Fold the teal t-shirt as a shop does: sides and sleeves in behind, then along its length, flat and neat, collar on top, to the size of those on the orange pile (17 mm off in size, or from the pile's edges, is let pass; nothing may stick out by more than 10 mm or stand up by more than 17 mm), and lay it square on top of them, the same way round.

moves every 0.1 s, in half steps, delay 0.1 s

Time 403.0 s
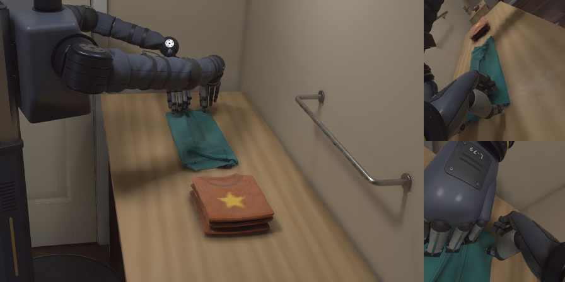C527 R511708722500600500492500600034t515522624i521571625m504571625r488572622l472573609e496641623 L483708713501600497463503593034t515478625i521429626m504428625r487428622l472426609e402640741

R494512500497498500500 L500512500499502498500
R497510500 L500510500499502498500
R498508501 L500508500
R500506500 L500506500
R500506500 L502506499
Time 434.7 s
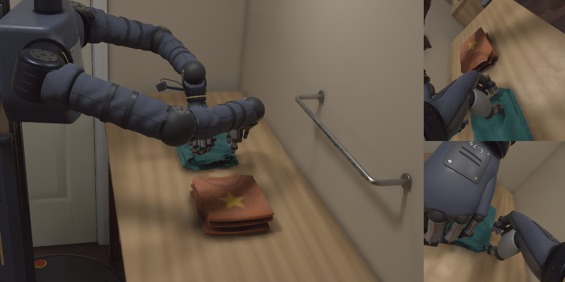C527 R534700632497599514489486598033t515523624i521572625m504572625r488572621l472574609e493642540 L504700624496599516466484593033t515476624i521429626m504429625r488428622l472426610e470646713

R497524508493498498500 L497524503489504499500
R498522507493498498500 L497522503489502499500
R498518507495498497500 L497518503490500498500
R498514504496498498500e502496511 L497516503493500498500
R500508503 L497508500496502498500
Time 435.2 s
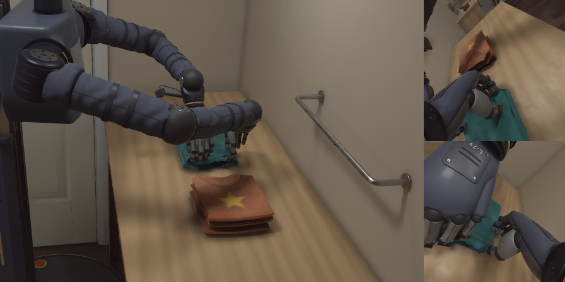C527 R533706634499600508487492599033t515523624i522571625m504571626r488572621l472574609e493643545 L503706625498600506468494595033t515477624i521429625m504429625r488428622l472426610e465650716

hold
L500500500
hold
R499500498
R499504498 L500504500
R498506501 L500508500
R498508501 L500508500
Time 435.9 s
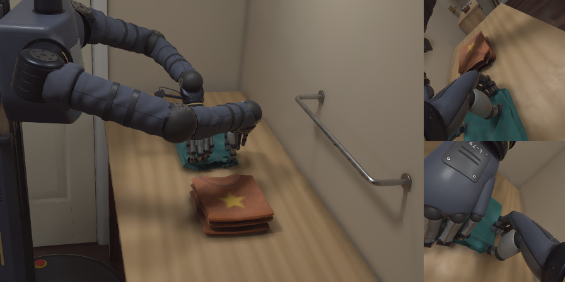C527 R533707633499600507487493599033t515523624i522571625m504571626r488572621l472574609e493643546 L503707625499600505469495595033t515477624i521429625m504429625r488428622l472426610e464651717

R498508501 L500508500
R498508501 L500508500
R498508501 L500508500
R498508501 L502508499
R498508501 L502508499
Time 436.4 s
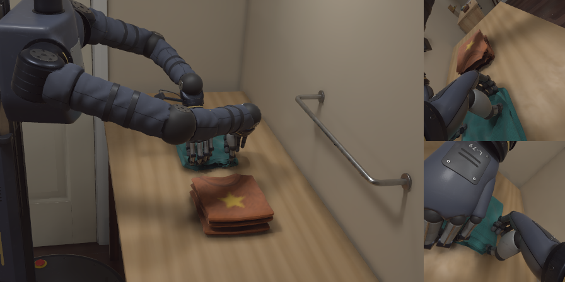C527 R533709634499600507487492599033t515523624i522571625m504571626r488572621l472574609e493644546 L503709625499600505469495595033t515477624i521429625m504429625r488428622l472426610e464652717

R499508498 L500508500
R499508498 L499508498
R500508500 L499510498
R498508501i499500500 L500510500
R498508501t500499501 L498510501t499501500
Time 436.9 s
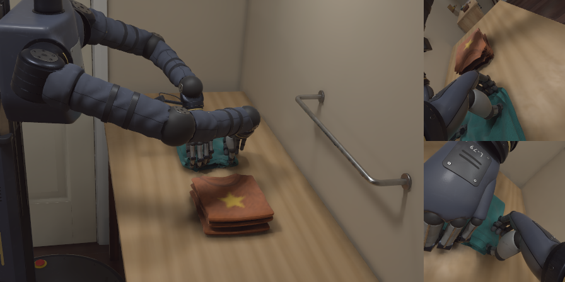C527 R533711634499600507487492599033t515523624i522571625m504571626r488572621l472574609e493646547 L504712624499600505469495595033t515477624i521429625m504429625r488428622l472426610e463653716

R500500500 L500500500
Rt500499501
R502500499 Lt500501501
Ri500501501
hold
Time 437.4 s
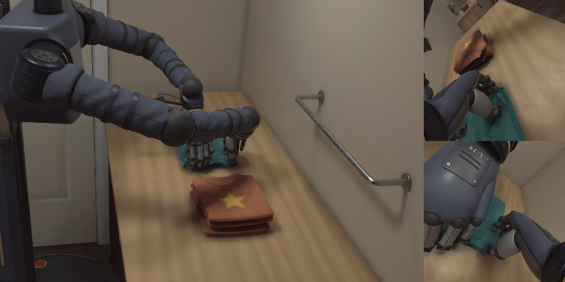C527 R533712634499600507487492599034t515522625i521571625m504571626r488572621l472574609e493646547 L504712624499600505469495595034t515478624i521429625m504429625r488428622l472426610e463654716

hold
Rt500500499
R500502500
R500504500 L498504501
R500506500i501500500 L498506501
hold
R500506500i501500499 L501506502t500501499
hold
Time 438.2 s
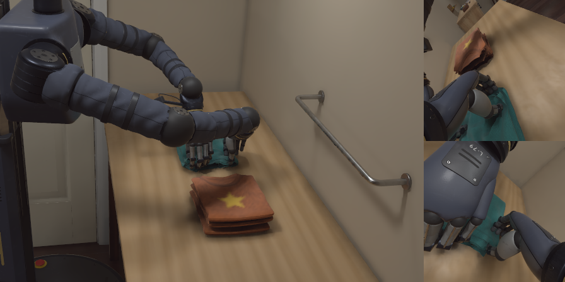C527 R533712634499600508487492599034t515522624i521571626m504571626r488572621l472574609e492646547 L503712624499600505469495595034t515478625i521429625m504429625r488428622l472426610e463654716

R500506500t500500501
R500506500 L500506500
R500508500m500500499
Ri499500500 L501506502i500501500r500503500l500503500
Ri499500501 L501506502498500501500t501495500i500503500m500501500r500506500l500506500
Lt501491499i500505499m500502500
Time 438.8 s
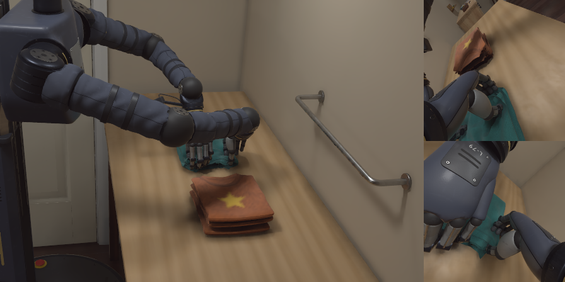C527 R533712634499600508487492599034t515522625i521571625m504571625r488572621l472574609e492647547 L503712624499600505469495595034t515478624i521429625m504429625r488430622l472427610e463654716

Lt501490499i500505499m500503500
Lt501493499r500502500l500503500
Ri500501500 L500506500t500498500i500501500r500502500
Rt500501499 Lr500503500l500503500
Lt500500501
Lt500501500
R500508500t500505500i500495500m500496500r500496500l500494500 L501506502t501493499i500504500m500503500r500501500l500501500
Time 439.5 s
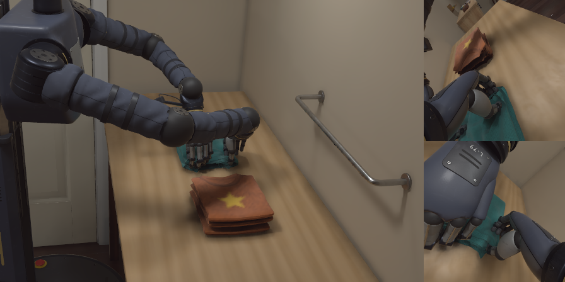C527 R533712634499600508487492599034t515522624i521571625m504571625r488572621l472574609e492647547 L503712624499600505469495595025t515473624i521434625m504432625r488437622l472435610e463654716

R500508503t500504500 L501508504t503478493i500511497m500507498r500501500
R500508506r500496500 L500508506t505464484i499519493m500511496
R500508506t500504500i500495500m500496500r500496500l501495500 L498508507t505462481i499520492m501512496r500502500l500502500
R498508504i500495500m500496500r500496500l501495500 L498506507t504473485m501509497r500503500l500503500
R498508504t500504500i500495500r500496500l500495500 L498504507i500518493m500509497r500504500l500504500
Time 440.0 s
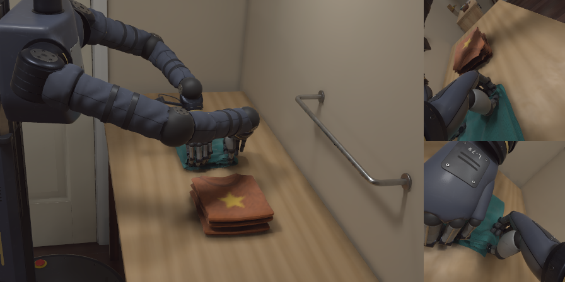C527 R533712635499600508487492599026t515526624i521566625m504567625r488568621l472568609e492647548 L503713625499600505469495595001t516457619i520441623m504439623r488438622l472436610e463654717

R500508506t500504500i500494500m500496501r500496500l500496500 L499506508t504474486i500520492m500510497r500504500l500504500
R500508506t500505500i500494500m500496501r500496500l500496500 L499508508t504474485i500521492r500504500
R500508506i500494500m500496500r500496500l500496500 L498508510t504473484i499522491m501511496r500504499l501503500
R500508506t500505500i500494500m500494500r500496500l500496500 L498508510t504473484i498523490
R500508506t500506500i500493500m500494500r500496500l500496500 L497508508i495523490m500512495r500503499l500502500
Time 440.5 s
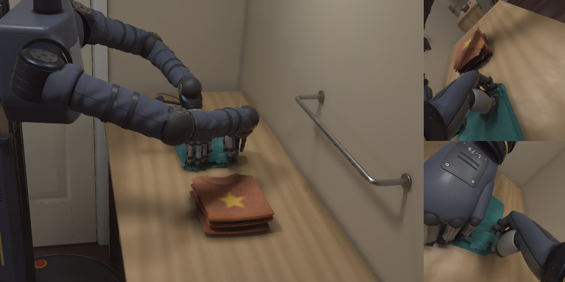C527 R532712637499600508487492599015t515530625i521559626m504560625r488561621l472560609e492647549 L503713627499600504469496595000t517454619i525441624m504440624r488443622l472441610e461654718

R500508506t500507500i500493500r500496500l500496500 L497508508t503473484
Rt500508499i500492499m500494499r500496500l500496500 L497508508m500513495r500502500l500502500
Rt500504499i500491498m500494499r500495500l500496500 Lt503472483m501513495r500502500
R498508501i500495498m500494499r500495500l500495500 L498510504m501514495r500502500
Rm500494500r500495500l500495500 Li492521491r500502500l500501500
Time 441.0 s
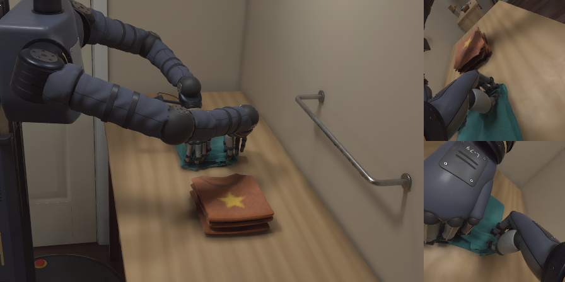C527 R532712638499600508487492599007t515530626i521552626m504553626r488554621l472554609e492647550 L502713628499600504469496595000t515452618i527444624m504440625r488445622l472444610e461653719

Ri500498499m500494499r500495500l500496500 Lr500502500l500501500
R500508500t501520494i499491497m500496497r500495500 Lt506474484i493519491m501514494r500502500l500502500
Rt503537485i498482492m501492494 Li493520491m502515494r500503500
Rt506550473i497474487m501488492 Li494521490m502515494
Ri497474486 Lt508473484i497523489l500501500
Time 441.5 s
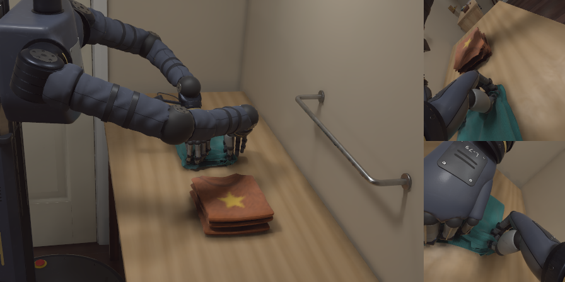C527 R532712638499600508487492599004t515533625i521550626m504551625r487547622l472549609e492647551 L502713628499600504469496595000t512451618i522444625m503440625r487447622l472446610e461653719

Rt506547473 Lm501516493
Rt506547473i497474486m499486493 Lr500502499
R498506501 L498510504t508473483l500501500
R500502503497500500500 L500506506
R500498503494500500500t506548472 L501502507498500501500m502517493
R498494504494500500500 L501496507497500500500t508472483
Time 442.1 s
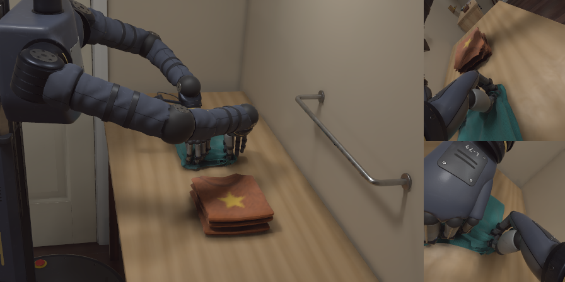C527 R532711638499600506487493599002t516534625i521550626m505551626r487547622l472549609e493646551 L502712628499600504469496595000t512451619i523444625m503440626r487448622l472448610e460653719

R500490506493500498500i497473486 L500490506497500500500i496524488
R500486506493500498500 L498486504494498500500r500502499
R498484504493500498500 L500482503t508472482i496525488m502518492r500503499l500501500
R498484504493500498500 L498482504496500498500
R498484504494500500500 L500482503494500500500
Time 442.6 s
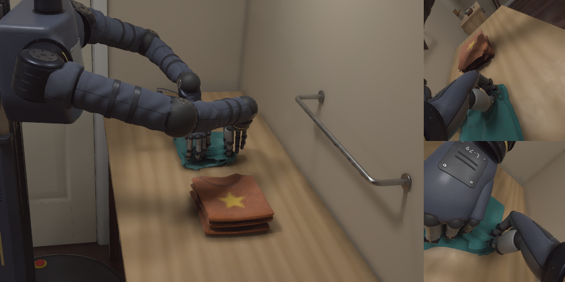C527 R532708639500600500488500599001t515534625i521550625m505552626r488547622l472549609e494642552 L502709629500600500468500595000t512450619i523444626m501441627r487450622l472448610e458652722

R498486504494500500500 L500484503494500500500t509471482i496525488l500501500
R500486503494500500500 L500486503496500498500m505517492r501501500
R500488503494500500500 L498488501t509471481i496526487
R500492503 L498492501497500500500t509470481m504518491r500502500l500501500
Lr500502500
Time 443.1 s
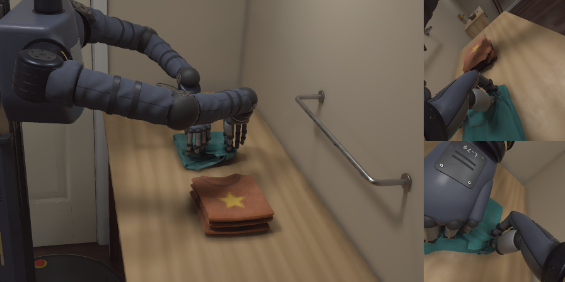C527 R532705640501600495488505599001t515534625i521550625m505552626r488547622l472549609e494639554 L502705630501600496468504595000t512450620i523445626m504440628r488450622l472449610e457651724

R500498500
hold
R499500498499500498500
hold
R500500500
